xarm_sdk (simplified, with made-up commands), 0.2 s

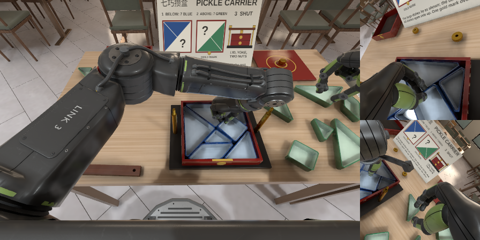R 369 -369 220, -1 0 -100, 92 38 -1, 18, tips 14 30 124, 23 63 126, 6 64 125, -10 40 66, -21 39 59. L 403 -153 59, -10 -7 -99, -73 -68 12, 0, tips 15 -40 124, 23 -54 125, 6 -54 125, -10 -43 56, -22 -42 51. Base. Head 0 55. Camera 93 -4 498, 57 0 -82, 0 -100 0
right.set_servo_cartesian([369.3, -369.2, 220.3, -179.6, 0.0, 112.5])
right.set_gripper_position(162)
right.move_thumb(14.4, 30.2, 124.5)
right.move_index(23.1, 63.2, 125.7)
right.move_middle(6.1, 63.8, 125.4)
right.move_ring(-9.8, 40.4, 65.9)
right.move_little(-21.1, 38.8, 59.2)
left.set_servo_cartesian([402.8, -153.5, 59.1, 173.0, 0.8, -47.1])
left.set_gripper_position(0)
left.move_thumb(15.2, -39.6, 124.4)
left.move_index(23.5, -54.1, 124.9)
left.move_middle(6.4, -53.8, 125.3)
left.move_ring(-9.9, -43.3, 55.8)
left.move_little(-21.8, -42.0, 50.8)
base.move(0.0, 0.0, 0.0)
head.move(0.0, 55.0)

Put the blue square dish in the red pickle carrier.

right.set_servo_cartesian([369.4, -369.0, 220.4, -179.6, 0.0, 112.5])
right.move_thumb(14.4, 30.3, 124.5)
right.move_index(23.2, 63.3, 125.9)
right.move_middle(6.2, 63.7, 125.4)
right.move_ring(-9.9, 40.4, 66.0)
right.move_little(-20.7, 39.1, 58.3)
left.set_servo_cartesian([402.7, -153.4, 59.1, 172.9, 0.9, -47.1])
left.set_gripper_position(15)
left.move_thumb(15.3, -37.5, 124.4)
left.move_index(23.6, -56.6, 124.9)
left.move_middle(6.3, -55.8, 125.3)
left.move_ring(-10.0, -43.5, 55.6)
left.move_little(-21.5, -41.9, 50.8)
base.move(-0.1, 0.2, 0.0)
